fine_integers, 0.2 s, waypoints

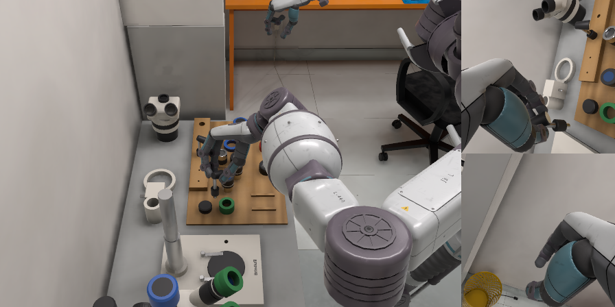R 441 -600 1053, 18 -3 -98, 97 -17 18, 15, tips 22 33 154, 23 83 155, 9 55 93. L 646 81 1047, 32 38 -87, -79 61 -2, 14, tips 21 -39 153, 33 -73 155, 9 -74 154. Base. Camera 618 868 1893, 0 -71 -70, -100 1 0
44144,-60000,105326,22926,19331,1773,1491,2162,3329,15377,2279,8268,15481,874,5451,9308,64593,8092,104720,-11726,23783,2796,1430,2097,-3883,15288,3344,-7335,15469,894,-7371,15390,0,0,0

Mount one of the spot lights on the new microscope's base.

44102,-59926,105262,22928,19328,1751,1565,2148,3335,15379,2261,8315,15459,867,5458,9324,63715,24761,100980,-17576,20402,4681,0,2410,-6702,14308,3079,-5736,14866,786,-6163,14830,19,2,-3
